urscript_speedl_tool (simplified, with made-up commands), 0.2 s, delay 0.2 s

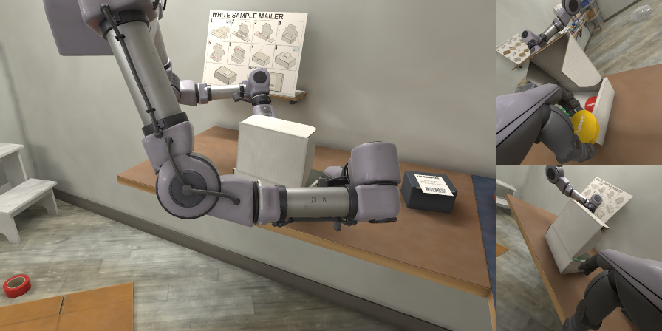R 193 409 665, -1 98 20, -8 -20 98, 96, tips 15 -12 123, 26 106 124, 5 106 125, -11 40 66, -27 38 60. L 47 422 1053, 0 100 0, -21 0 98, 55, tips 15 -12 124, 24 -82 125, 5 -82 125, -12 -43 56, -28 -40 51. Base. Camera 1350, 1 42 91, 100 -2 0

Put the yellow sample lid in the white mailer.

right: speedl(in_tool([0.000, 0.000, 0.000, 0.00, 0.00, 0.00]), a=5)
right: rq_move(0)
right: set_thumb([0.000, 0.000, 0.000])
right: set_index([0.000, 0.000, 0.000])
right: set_middle([0.000, 0.000, 0.000])
right: set_ring([0.000, 0.000, 0.000])
right: set_little([0.000, 0.000, 0.000])
left: speedl(in_tool([-0.097, -0.174, 0.037, -0.01, 0.00, 0.40]), a=5)
left: rq_move(147)
left: set_thumb([0.000, 0.000, 0.000])
left: set_index([0.000, 0.000, 0.000])
left: set_middle([0.000, 0.000, 0.000])
left: set_ring([0.000, 0.000, 0.000])
left: set_little([0.000, 0.000, 0.000])
set_base([0.000, 0.000, 0.00])
